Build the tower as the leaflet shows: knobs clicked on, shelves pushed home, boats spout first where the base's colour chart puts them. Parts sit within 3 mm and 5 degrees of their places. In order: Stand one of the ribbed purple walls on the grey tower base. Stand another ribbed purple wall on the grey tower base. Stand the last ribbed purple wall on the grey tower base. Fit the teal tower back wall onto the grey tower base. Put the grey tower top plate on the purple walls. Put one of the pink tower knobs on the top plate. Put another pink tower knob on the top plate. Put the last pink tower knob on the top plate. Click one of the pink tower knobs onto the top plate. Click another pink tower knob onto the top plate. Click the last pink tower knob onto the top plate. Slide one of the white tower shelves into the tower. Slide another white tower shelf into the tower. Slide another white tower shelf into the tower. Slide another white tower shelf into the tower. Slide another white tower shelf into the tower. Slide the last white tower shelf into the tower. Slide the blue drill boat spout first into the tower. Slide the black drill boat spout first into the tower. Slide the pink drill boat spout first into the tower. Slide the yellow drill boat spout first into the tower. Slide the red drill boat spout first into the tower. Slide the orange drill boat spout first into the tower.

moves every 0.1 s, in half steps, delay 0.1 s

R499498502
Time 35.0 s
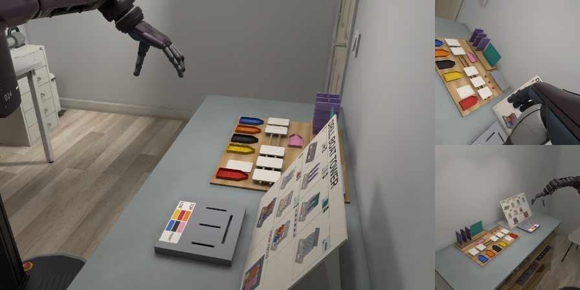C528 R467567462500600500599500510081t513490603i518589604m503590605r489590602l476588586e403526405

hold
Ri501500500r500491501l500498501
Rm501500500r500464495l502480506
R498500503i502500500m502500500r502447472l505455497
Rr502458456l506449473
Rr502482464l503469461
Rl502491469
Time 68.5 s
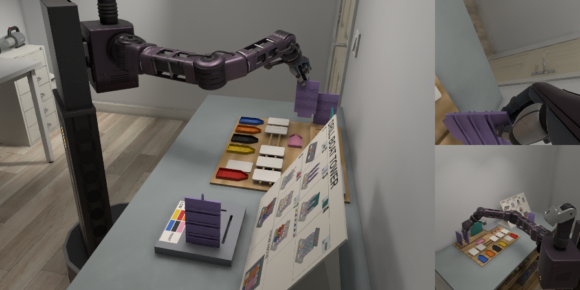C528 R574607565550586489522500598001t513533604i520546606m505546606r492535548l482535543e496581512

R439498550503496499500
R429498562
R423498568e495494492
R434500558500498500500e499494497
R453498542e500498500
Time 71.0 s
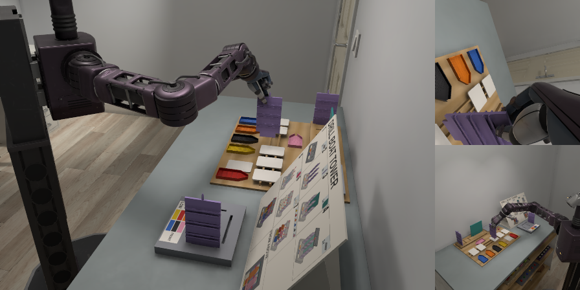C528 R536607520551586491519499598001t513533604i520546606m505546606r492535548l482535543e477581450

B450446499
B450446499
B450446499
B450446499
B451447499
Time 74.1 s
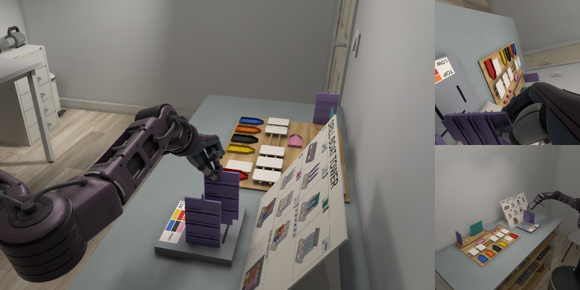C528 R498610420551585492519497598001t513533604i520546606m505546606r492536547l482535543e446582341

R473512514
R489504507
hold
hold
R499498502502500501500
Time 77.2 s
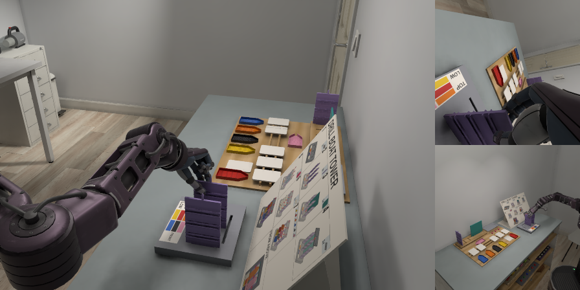C528 R493618423550587496518494598016t512525605i520554605m505554606r492534552l482533547e445585340

R522438487r500500502
R538444476t500499500i500501500m500501500l500500501
R544464473r500500501
R543486472
R546508467r500499501
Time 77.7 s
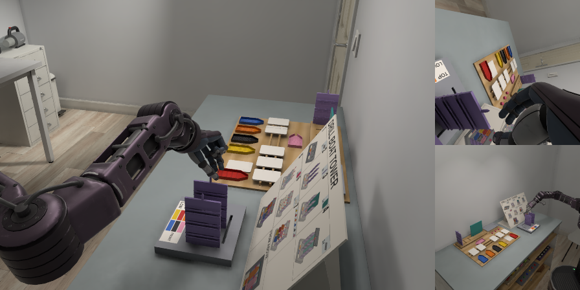C528 R501606418550587496518494598018t512524605i520555605m505555606r492534555l482532550e446582340

R548520464
R543524468
R532520475
R514510488
R502502497
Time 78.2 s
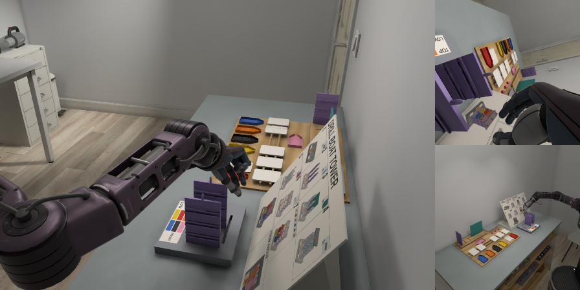C528 R512611410550587496518494598018t512524605i520555605m505555606r492534556l482532550e445583339

hold
hold
B501501500
B503503500
B507507500
B511512500
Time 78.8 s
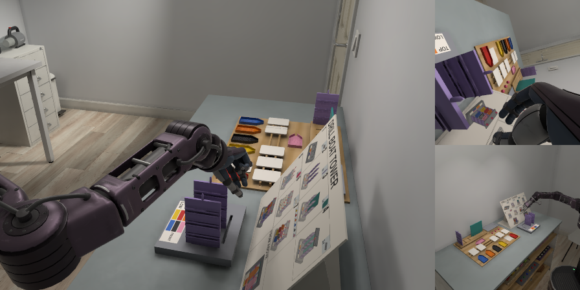C528 R512611411550587496518494598018t512524605i520555605m505555606r492534556l482532550e445584340

B516517500
B520522500
B524526500
B528530500
B532534501
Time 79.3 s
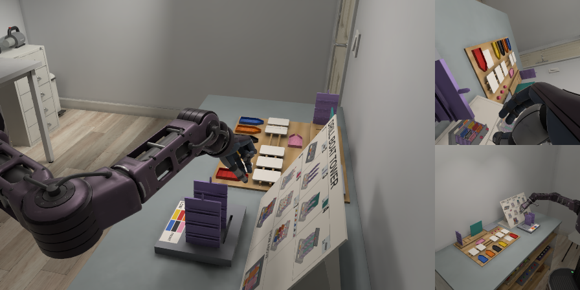C528 R516611425550587496518494598018t512524605i520555605m505555606r492534556l482532550e449584353

B535538501
B538541500
B541544500
B543546500
B546549500
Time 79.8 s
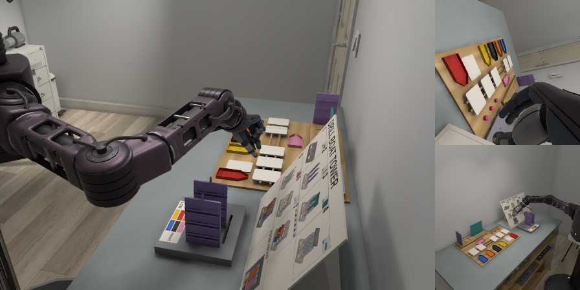C528 R524611454550587496518494598018t512524605i520555605m505555606r492534556l482532550e457584380

B548551500
B548552501
B549554501
B551555501
B551554500
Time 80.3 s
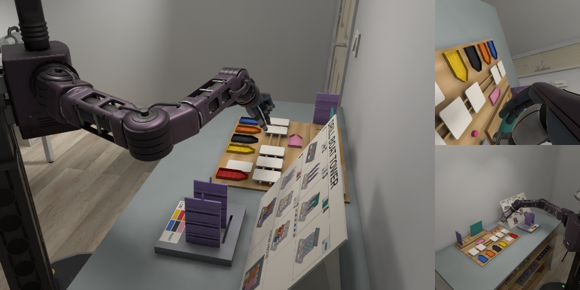C528 R535611491550587496518494598018t512524605i520555605m505555606r492534556l482532550e467584416

B550554500
B549553500
B549552501
B548551501
B546550500
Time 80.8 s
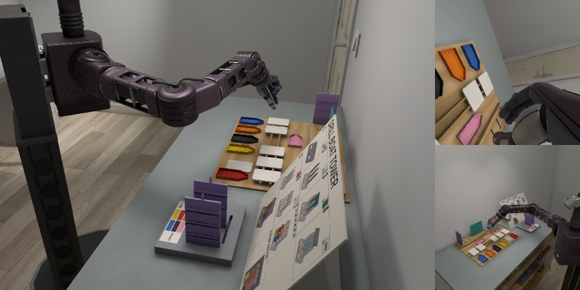C528 R546611529550587496518494598018t512524605i520555605m505555606r492534556l482532550e478584454

B544547500
B542545500
B539542500
B536539500
B533535501
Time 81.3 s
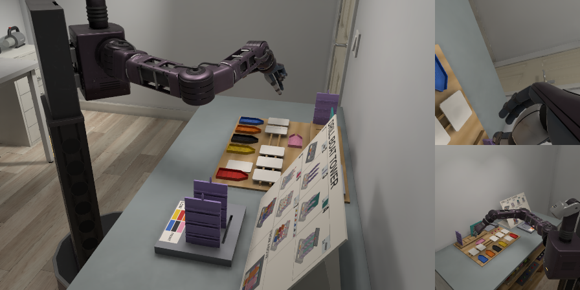C528 R555611561550587496518494598018t512524605i520555605m505555606r492534556l482532550e487584487

B530532501
B526527500
B521523500
B517518500
B512514500
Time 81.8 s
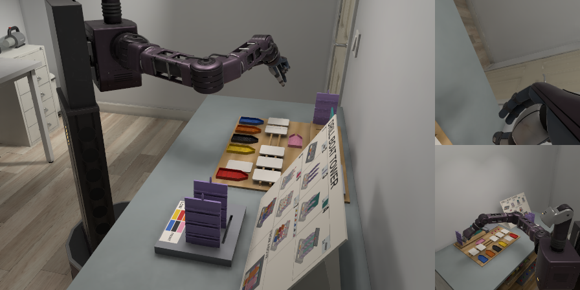C528 R560611581550587496518494598018t512524605i520555605m505555606r492534556l482532550e493584508

B508509500
B504505500
hold
hold
hold
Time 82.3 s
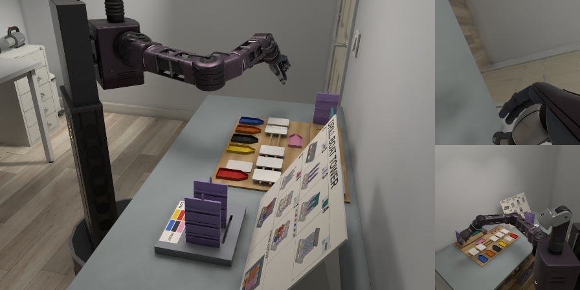C528 R561611585550587496518494598018t512524605i520555605m505555606r492534556l482532550e495584514

hold
R522494487
R547492470497502501500
R570490454495504501500
R578488449495504501500
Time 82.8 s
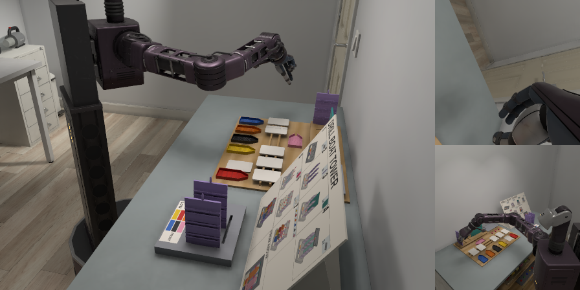C528 R568610581549587495519495598018t512524605i520555605m505555606r492534556l482532550e496583515

R569490456496504500500
R555494463
R551498466497502498500
R555502463496502500500
R551506466496504500500
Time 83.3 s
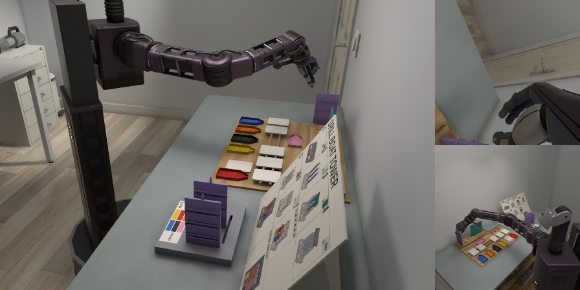C528 R585609570549587491521498598018t512524605i520555605m505555606r492533556l482532550e501583523

R542506474
R523504486
hold
hold
hold
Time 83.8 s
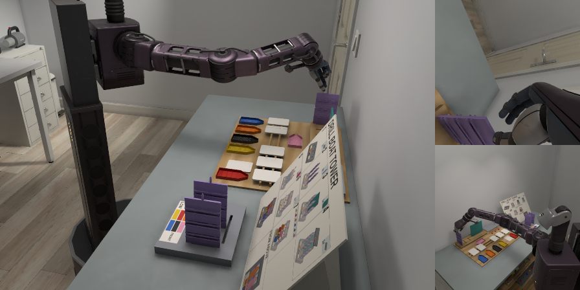C528 R593611565549587489522499597018t512524605i520555605m505555606r492533556l482532550e505583532

R497498501
R497500501
R500516500
R504534498
R504540498
R504534498
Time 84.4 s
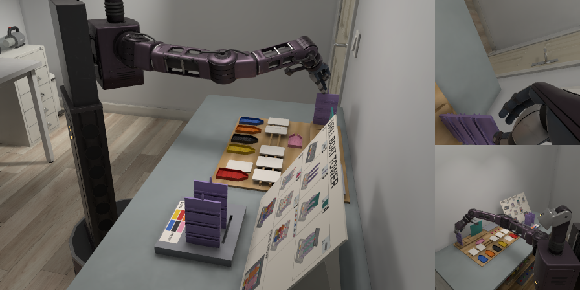C528 R593614565549587489522499597018t512524605i520555605m505555606r492533556l482532550e505584532

R500518500
hold
hold
Rt500506500i500495500m500494500
hold
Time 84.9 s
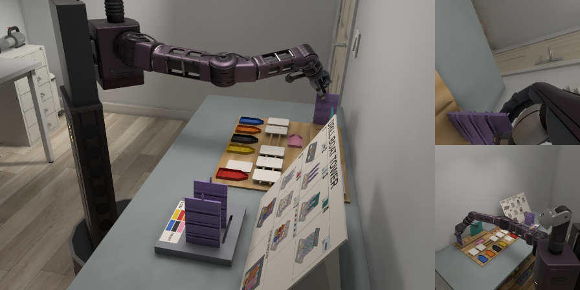C528 R594619564549587489522500597018t512524605i520555605m505555606r492533556l482532550e505586532

Rt500506500i500495500m500494500
Rt500506500i500494500m500494500
Rt500506500i500495500m500494500
Rt500506500i500494500m500494499
Rt501504498i499498499m500497498
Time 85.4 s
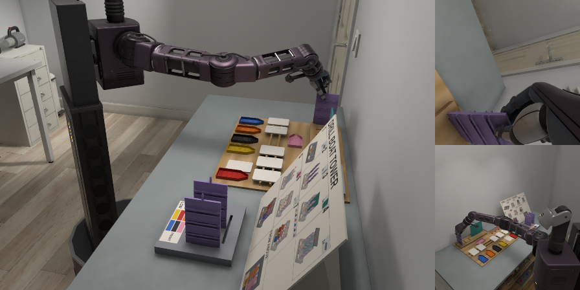C528 R594619564549587489522499597002t512531606i520547606m505546607r492533556l482532550e505586532

Rt501509496i499497498m500496497r500500498l500501499
Rt501514494i499495497m499494496l501500498
Ri499495498r500500497l501500498
Rl501500498
Rt501512496r500500498l500500498
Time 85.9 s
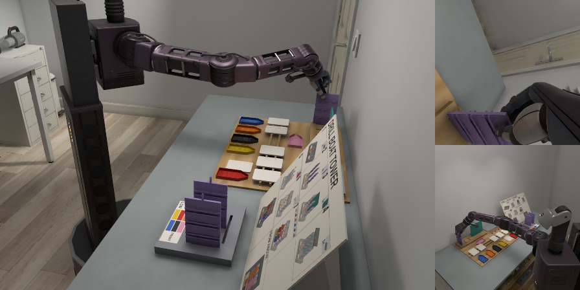C528 R594619564549587489522500597001t513533604i520546605m505546606r492533553l483533548e505586532

Rr500500498l500500498
hold
Rr500500498l500500498
hold
Rr500500498l500501498
hold
hold
Rr499501499l500501499
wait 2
R496474500
R492454505r500501499
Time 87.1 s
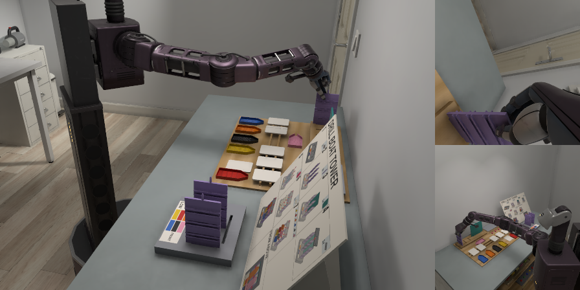C528 R594619564549587489522499597001t513532605i520546605m505546606r491534548l482535543e505586532

R475450522e494478480
R456458541e486482466
R435470561500498500500e478490456
R421480576
R412490582503498499500
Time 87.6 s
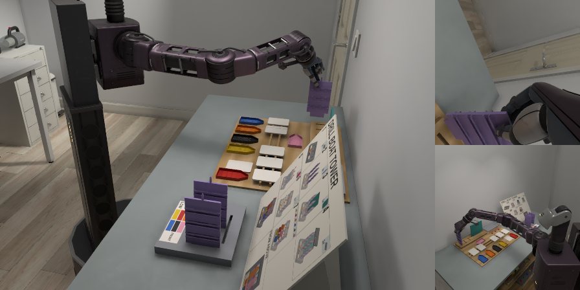C528 R587609572549586489522500598001t513533605i520546605m505546606r491535547l482535543e503582526

R416494580503498499500
R431498568503498499500
R443502554
R449502549502498501500
R449502549
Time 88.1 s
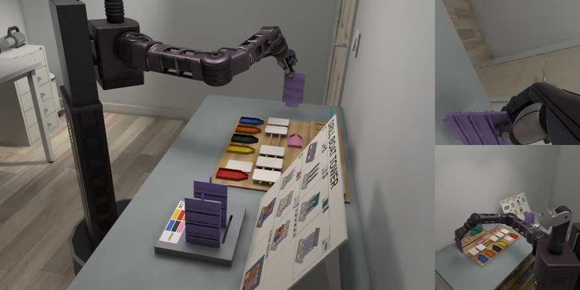C528 R567608590550586491521498598001t513533605i520546605m505546606r491535547l482535543e500582522

R449502549
R450502547500498500500
R449500549e507496511
R448500550503498499500e508494514
R451500550
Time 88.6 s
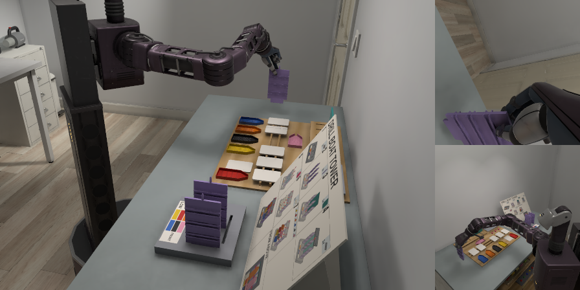C528 R555609602550586492520498598001t513533605i520546605m505546606r491535547l482535543e501583524

R459502541
R474502524
hold
hold
hold
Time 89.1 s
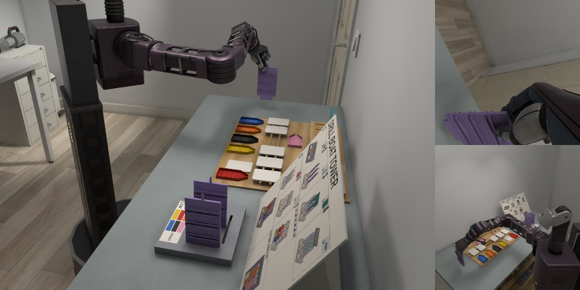C528 R547609610550586493519496598001t513533605i520546605m505546606r491535547l482535543e503582527

hold
hold
R499500502
Rt500512496r500501500
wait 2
B499499500
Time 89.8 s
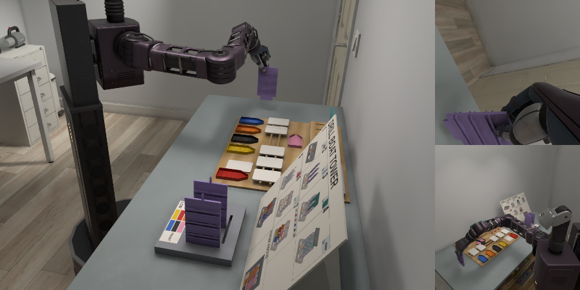C528 R547609610550586493519496598001t512533605i520546605m505546606r492536547l482535543e503583527

B496496500
B492491500
B488485500
B484480500
B480476500
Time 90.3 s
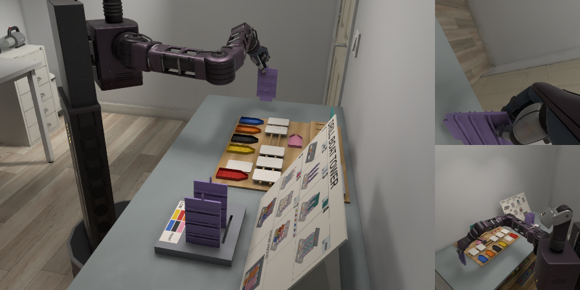C528 R546609606550586493519497598001t512533605i520546605m505546606r492536547l482535543e502583522

B476472500
B472468500
B469464500
B466460500
B464457500
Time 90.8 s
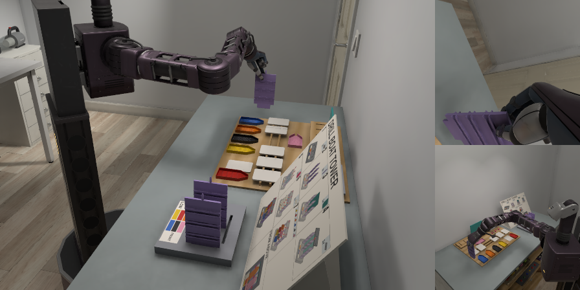C528 R541609586550586493519497598001t512533605i520546605m505546606r492536547l482535543e497583502

B461454500
B458451500
B456449500
B455447500
B454445500
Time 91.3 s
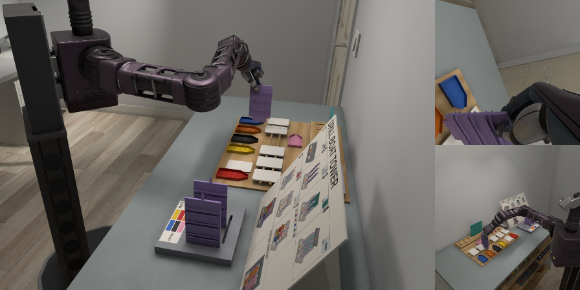C528 R534609553550586493519496598001t512533605i520546605m505546606r492536547l482535543e490583470

R499498502 B452444500
B451443500
B452443500
B452443500
B453444500
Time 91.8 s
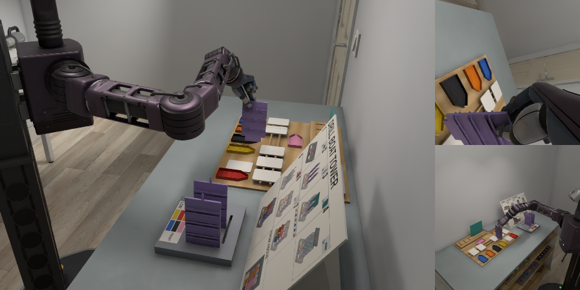C528 R525609515550586493519496598001t512533605i520546605m505546606r492536547l482535543e481583432

B453445500
B455447500
B456449500
B458450500
B461453500
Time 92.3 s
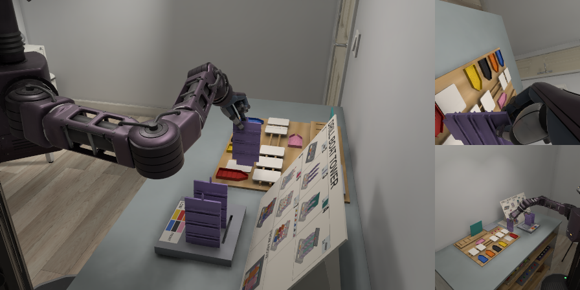C528 R516609478550586493519496598001t512533605i520546605m505546606r492536547l482535543e473583395

B463457500
B466460500
R498498503498500499500 B469464500
B473468500
B476472500
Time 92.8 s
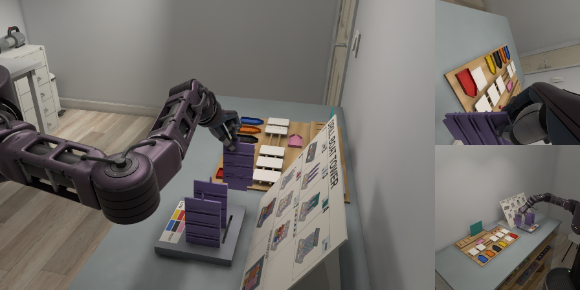C528 R509609449550586493519496598001t512533605i520546605m505546606r492536547l482535543e466582366

B480476500
B483480500
B488485500
B492491500
B496496500
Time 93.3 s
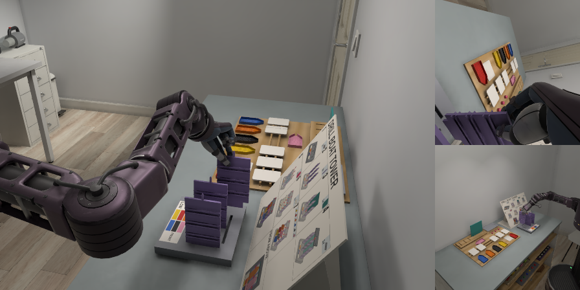C528 R506609433551586493519497598001t512533605i520546605m505546606r492536547l482535543e463582351

hold
hold
hold
R498500499
hold
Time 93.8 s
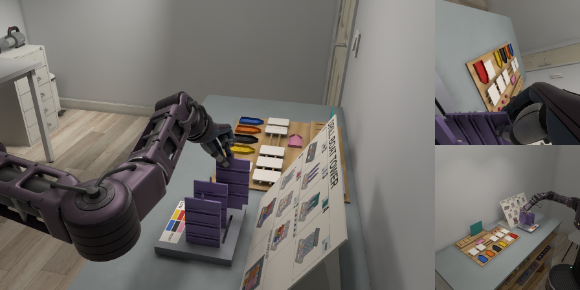C528 R506609432550586493519497598001t512533605i520546605m505546606r492536547l482535543e462582350

hold
R484502511
R470506522
R466508526
R469510523
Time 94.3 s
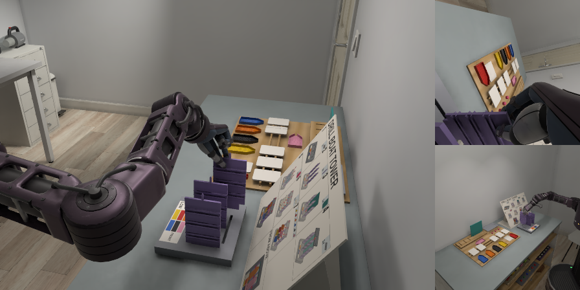C528 R503610434550586493519497598001t512533605i520546605m505546606r492536547l482535543e463583350

R470512522503498499500
R474512519
R483506513
hold
hold
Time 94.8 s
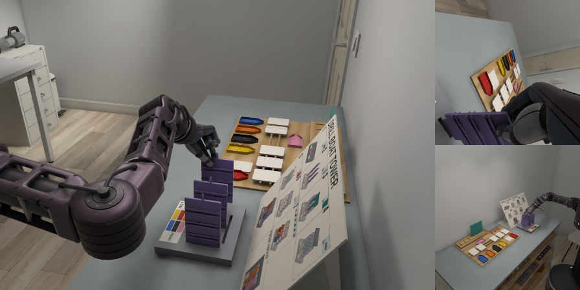C528 R497613439551586494518496598001t512533605i520546605m505546606r492536547l482535543e464585353

hold
R498500499
R498504499
R498508499
R497510501
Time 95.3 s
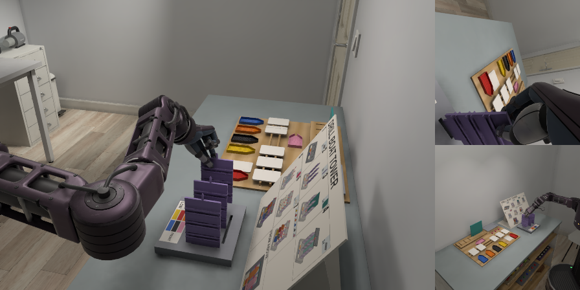C528 R497613439551586494518496598001t512533605i520546605m505546606r492536547l482535543e464585353

R497512501
R497512501
R499510502
R499510502i499494498m500495498
R497512501
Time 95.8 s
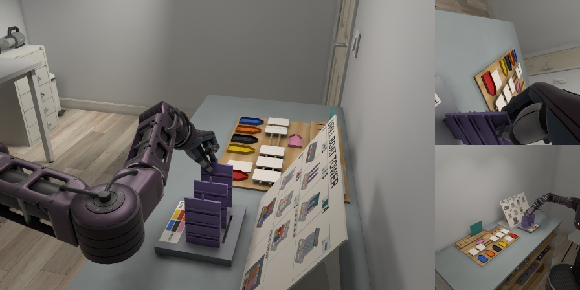C528 R497616438551586494518496598001t512533605i520546605m505546606r492536547l482535543e463586352

R497512501
R497510501
R497506501
hold
R497500501
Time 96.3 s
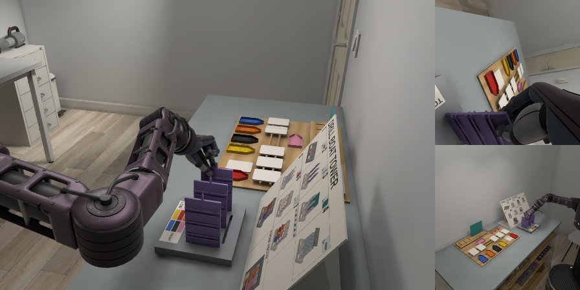C528 R497619438551586494518495598001t512533605i520546605m506546606r492536547l482535543e463588352

hold
R499500502t500510496i498495498
Rt500505498i499498499m500498499
Rt500499500i500501500m500501500
Rt500498500i501503500m500503500
Rt500496500i501505500m500505500
Rt500493500i500508500m500508500r500499502l500499502
Ri500506500m500505499r500499503
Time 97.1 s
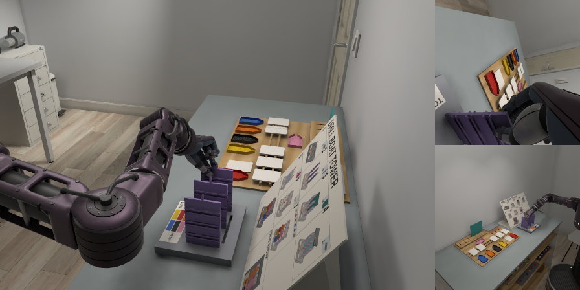C528 R497620438551586494518496598008t512529605i521550605m506550606r492536547l482535543e463588352

Rt501497500i499502500l500499505
R497498501r500499505l500500503
R497482501l500500502
R497458501r500500504l500500501
R502442489502506501500r500500502l500500501
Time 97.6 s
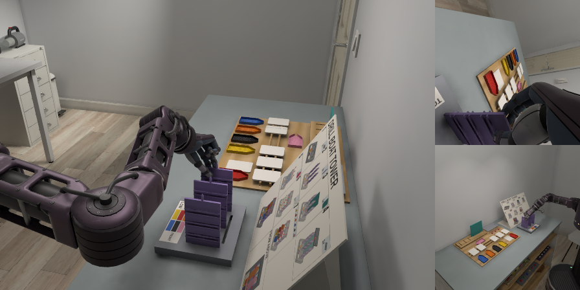C528 R497617438551586494518496598016t513525605i520554605m506554605r492534554l482533547e463587352

R504436474504514505500t500499500i500501500m500501500l500500501
R507448465506518506500r500500501l500500501
R511462462505518503500l501499502
R515482460505518503500
R518494455505518503500
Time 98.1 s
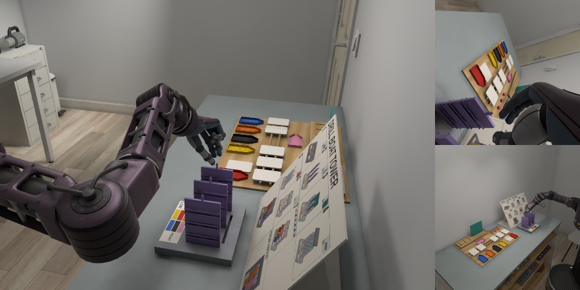C528 R499605431547588492531492595018t513524605i520554605m506555605r492534556l482533549e462582349

R521506454505518503500
R518508459505516503500e483496471
R510506476503510502500
R503502490
hold
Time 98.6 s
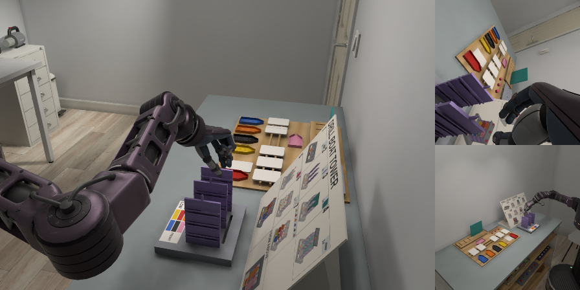C528 R503606421543590490543490590018t513524605i520554605m506555605r492534556l482532550e458582342

hold
hold
B502502500
B505506500
B509511500
B514517500
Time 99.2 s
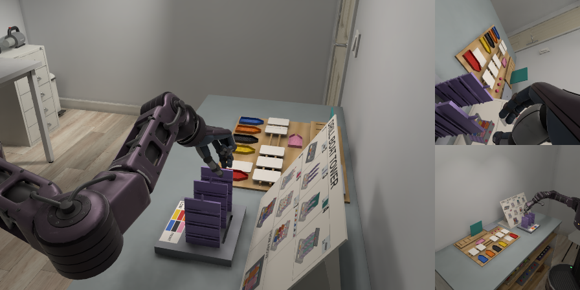C528 R504606422543590490543489590018t513524605i520554605m506555605r492534556l482532550e458582343

B519522500
B523527500
B527531500
B531535499
B535540499
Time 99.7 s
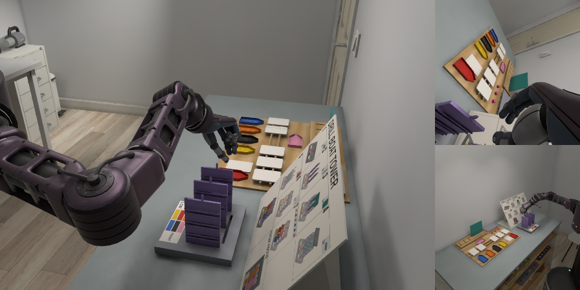C528 R507606438543590490543490590018t513524605i520554605m506555605r492534556l482532550e462582359

B537543500
B540546500
B543550500
B545552500
B545553500
